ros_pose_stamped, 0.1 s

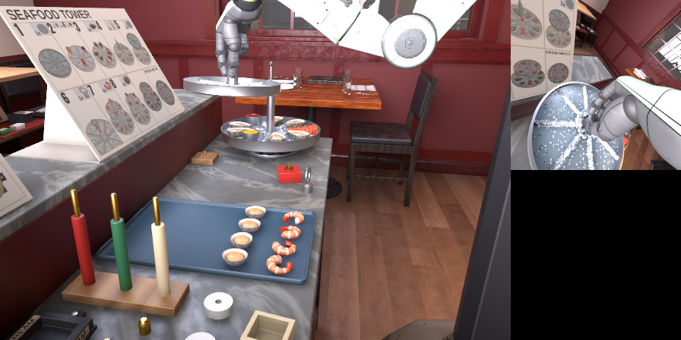R 504 -474 275, 1 0 -100, -19 -98 0, 15, tips 21 39 148, 30 69 149, 8 76 150, -13 52 67. Base. Camera 959 430 404, -47 -81 -36, -86 50 0
pose: {position: {x: 0.5035, y: -0.4738, z: 0.2753}, orientation: {x: -0.996, y: 0.093, z: -0.003, w: 0.001}}
gripper: {position: 0.0147}
thumb: {thumb_x: 0.0215, thumb_y: 0.0387, thumb_z: 0.1480}
index: {index_x: 0.0305, index_y: 0.0694, index_z: 0.1491}
middle: {middle_x: 0.0076, middle_y: 0.0756, middle_z: 0.1501}
ring: {ring_x: -0.0133, ring_y: 0.0519, ring_z: 0.0671}
base: {forward: 0.0000, left: 0.0000, turn_left: 0.000}

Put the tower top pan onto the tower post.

pose: {position: {x: 0.4640, y: -0.5003, z: 0.3163}, orientation: {x: -0.996, y: 0.094, z: -0.001, w: 0.002}}
gripper: {position: 0.0000}
thumb: {thumb_x: 0.0219, thumb_y: 0.0604, thumb_z: 0.1402}
index: {index_x: 0.0287, index_y: 0.0601, index_z: 0.1457}
middle: {middle_x: 0.0075, middle_y: 0.0623, middle_z: 0.1444}
ring: {ring_x: -0.0133, ring_y: 0.0520, ring_z: 0.0670}
